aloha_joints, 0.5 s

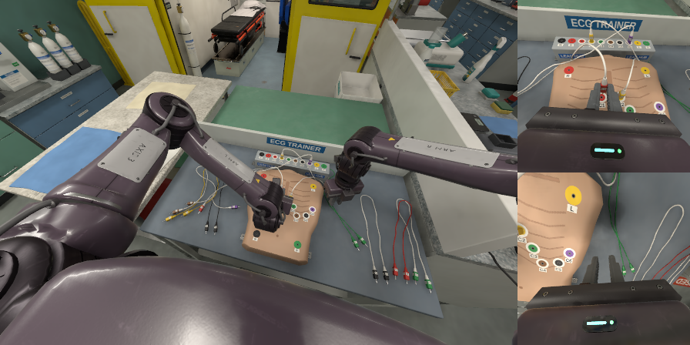R joints 94 31 -115 90 -72 2 -53, 491 -185 130, -3 -9 -100, 37 -93 8, 19. L joints 88 14 -128 111 -49 -70 -7, 482 25 135, 82 -8 -57, -10 -100 0, 12. Torso joints 816. Base. Camera 127 16 718, 58 16 -80, 26 -97 0
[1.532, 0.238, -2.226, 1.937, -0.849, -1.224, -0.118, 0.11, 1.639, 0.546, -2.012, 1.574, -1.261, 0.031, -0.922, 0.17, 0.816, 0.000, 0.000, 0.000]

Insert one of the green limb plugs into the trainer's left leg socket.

[1.537, 0.224, -2.256, 1.924, -0.818, -1.215, -0.119, 0.00, 1.590, 0.511, -2.222, 1.422, -1.322, 0.239, -1.156, 0.17, 0.816, 0.000, 0.000, 0.000]
